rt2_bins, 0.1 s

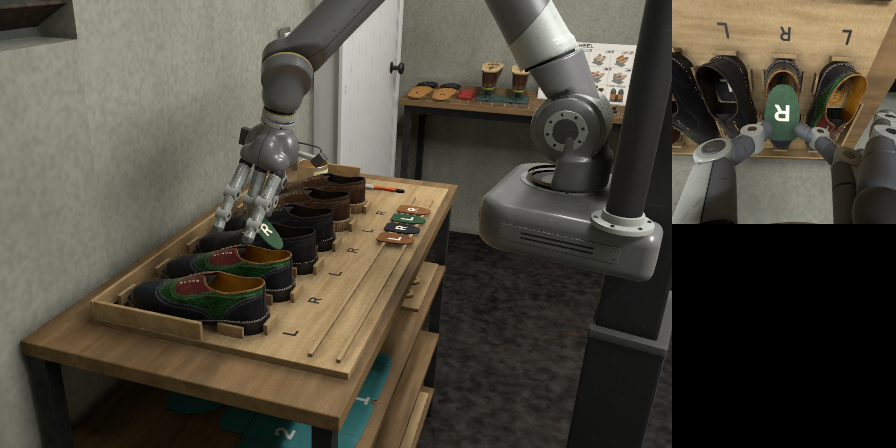R 556 237 188, 20 4 -98, -20 98 0, 28, tips 0 -27 176, 30 118 163, 0 25 178, -30 113 166. Base. Camera -135 1151 641, 46 -80 -39, -86 -50 2

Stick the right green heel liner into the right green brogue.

0 127 128 123 128 129 128 234 128 128 128 128 128 128 128 128 128 128 128 128 128 128 128
